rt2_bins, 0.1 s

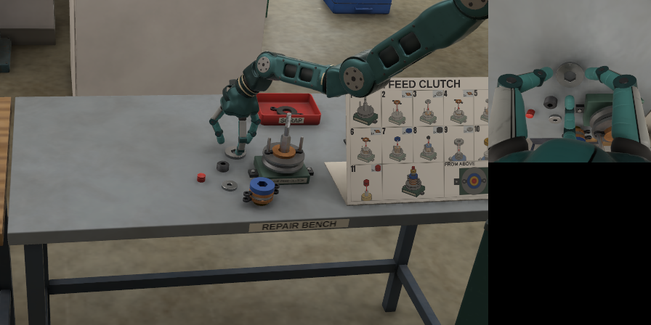R 615 -36 35, -1 0 -100, -96 -28 1, 59, tips 0 -39 152, 32 18 152, -32 19 151. Base. Camera -338 1473 1087, 44 -72 -53, -82 -57 9

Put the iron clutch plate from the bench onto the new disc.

0 128 128 124 128 128 128 141 128 127 128 128 128 128 128 128 128 128 128 128
